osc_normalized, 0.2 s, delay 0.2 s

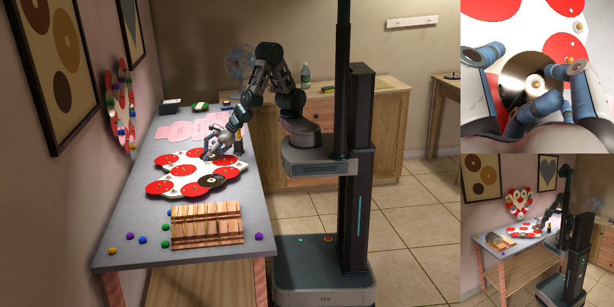R 505 -26 34, 65 -6 -76, -24 -96 -13, 131, tips 0 -75 157, 29 0 158, 0 75 158, 24 0 98. Base. Camera 240 1659 793, 9 -91 -41, -99 -6 -9

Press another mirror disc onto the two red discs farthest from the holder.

[-0.009, 0.155, 0.121, -0.157, -0.016, 0.192, -0.64, 0.000, 0.000, 0.000, 0.000, 0.000, 0.000, 0.000, 0.000, 0.000, 0.000, 0.000, 0.000, 0.000, 0.000, 0.000]
